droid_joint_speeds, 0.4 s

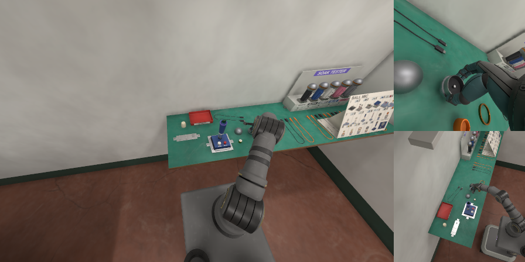R joints 38 62 -1 71 -7 9 9, 536 -366 824, 0 0 -100, 76 -65 0, 46, tips 13 11 105, 20 69 106, 6 70 106. Torso joints 590. Base. Camera 15 144 1557, 62 -12 -78, -18 -98 0

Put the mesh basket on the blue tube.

[0.00, -0.11, 0.01, 0.04, 0.00, 0.08, -0.01, 0.61, 0.000, 0.000, 0.000, 0.000, 0.000, 0.000, 0.000, 0.000, 0.000, 0.000, 0.000, 0.000, 0.000]
